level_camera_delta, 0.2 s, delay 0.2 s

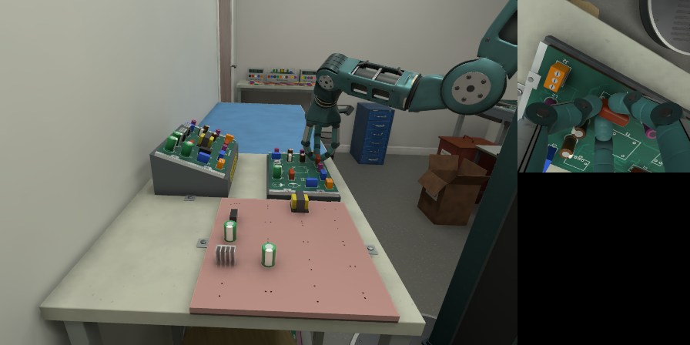R 175 278 779, -1 100 5, -5 5 -100, 10, tips 0 -11 152, 12 7 153, -12 7 153. Base. Camera 1100, 1 40 92, 100 -3 0

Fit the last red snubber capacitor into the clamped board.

R500509500501502501490t500504498i485497493m515496492
